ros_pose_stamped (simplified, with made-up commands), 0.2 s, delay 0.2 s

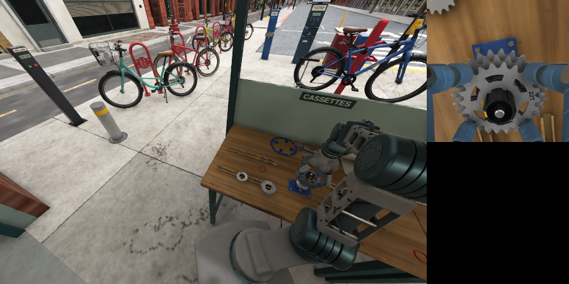R 281 -382 127, 0 0 -100, -4 -100 0, 79, tips 0 -49 157, 50 0 157, 0 49 157, -50 0 157. Base. Head -12 45. Camera 19 146 719, 69 -15 -71, -21 -98 0
pose: {position: {x: 0.2813, y: -0.3816, z: 0.1273}, orientation: {x: -1.000, y: 0.018, z: 0.001, w: 0.000}}
gripper: {position: 0.0787}
thumb: {thumb_x: 0.0000, thumb_y: -0.0489, thumb_z: 0.1572}
index: {index_x: 0.0501, index_y: 0.0000, index_z: 0.1571}
middle: {middle_x: 0.0000, middle_y: 0.0488, middle_z: 0.1571}
ring: {ring_x: -0.0499, ring_y: 0.0000, ring_z: 0.1573}
base: {forward: 0.0000, left: 0.0000, turn_left: 0.000}
head: {pan: -0.211, tilt: 0.787}

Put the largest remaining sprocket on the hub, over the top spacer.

pose: {position: {x: 0.2856, y: -0.3776, z: 0.1554}, orientation: {x: -1.000, y: 0.018, z: 0.001, w: 0.001}}
gripper: {position: 0.0804}
thumb: {thumb_x: 0.0000, thumb_y: -0.0492, thumb_z: 0.1572}
index: {index_x: 0.0494, index_y: 0.0000, index_z: 0.1571}
middle: {middle_x: 0.0000, middle_y: 0.0504, middle_z: 0.1572}
ring: {ring_x: -0.0494, ring_y: 0.0000, ring_z: 0.1573}
